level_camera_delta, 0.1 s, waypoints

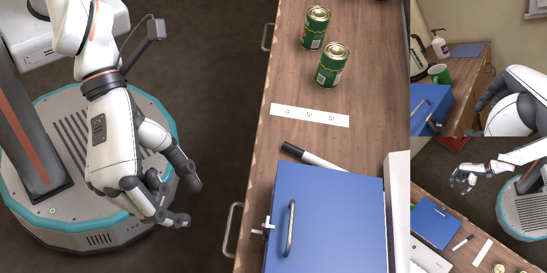R -20 566 300, 65 73 -19, -26 -2 -97, 22, tips 22 35 176, 22 95 177, 9 62 105, -14 57 93, -31 55 84. Camera 671, 1 80 60, 100 -2 0

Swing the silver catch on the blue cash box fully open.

R507509491499498493502t500500500i500500500m500500501r500500501l501499500
